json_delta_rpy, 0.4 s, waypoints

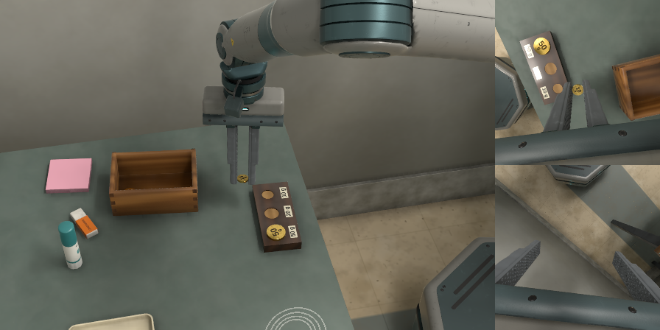R 515 86 191, 0 0 -100, 0 100 0, 128. L 439 583 71, -10 11 -99, 72 69 0, 19. Camera -227 1238 1057, 49 -49 -72, -70 -71 1

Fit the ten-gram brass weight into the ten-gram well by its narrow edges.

{"right": {"position": {"x": 0.0, "y": -0.1, "z": 0.0}, "rotation": {"roll": 0.1, "pitch": 0.0, "yaw": 0.0}}, "left": {"position": {"x": -26.8, "y": -28.1, "z": -24.8}, "grip": 0.11}}
